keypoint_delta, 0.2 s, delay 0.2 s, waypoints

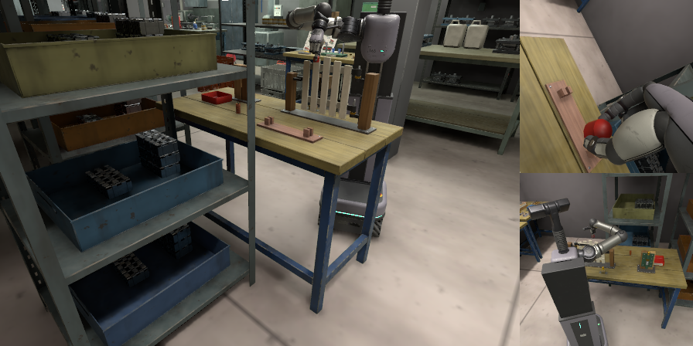R 244 182 1418, 0 100 0, -38 0 -92, 10, tips 13 24 104, 12 56 105, 5 38 53, -8 36 47. Base. Camera 1273, 0 46 89, 100 -1 0

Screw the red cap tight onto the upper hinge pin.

R593472474498500491504500510t501513496i502488496m500500500r500499501 B500500500
